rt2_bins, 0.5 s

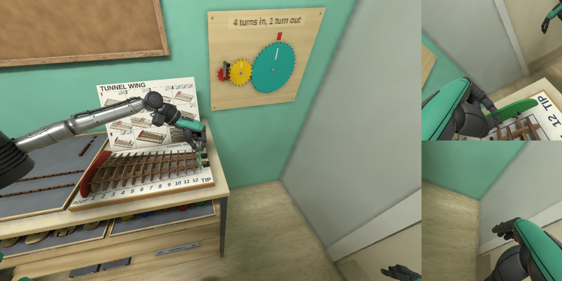R 301 -432 711, 0 0 -100, 100 0 0, 96, tips 15 -12 123, 21 106 124, 4 106 125, -13 107 122, -28 104 102. L 515 183 938, -9 -14 -99, -48 87 -8, 0, tips 15 -40 124, 16 -55 125, 7 -45 65, -10 -42 57, -22 -41 52. Base. Head 15 30. Camera 152 24 1287, 75 23 -62, 26 -96 -4

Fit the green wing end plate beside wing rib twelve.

0 128 128 128 128 128 128 0 128 128 128 128 128 128 128 128 128 128 128 128 128 128 128 132 134 127 117 128 137 255 128 128 128 128 128 128 128 128 128 128 128 128 128 128 128 128 128 128 128 128
